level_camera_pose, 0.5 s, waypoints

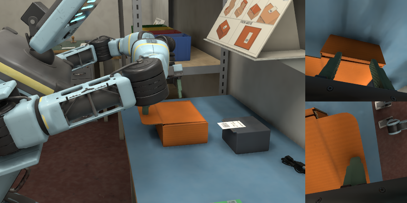R -36 383 1016, -7 100 -1, -99 -7 -14, 0. L 62 381 1166, 10 93 -34, 98 -4 17, 60. Base. Camera 474, -1 32 95, 100 3 0
R491596504493600499401493486000 L516595541510593466598496517060 B500500500

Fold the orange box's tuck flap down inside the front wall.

R489601504495600500401495486000 L516601541510593466599495516060
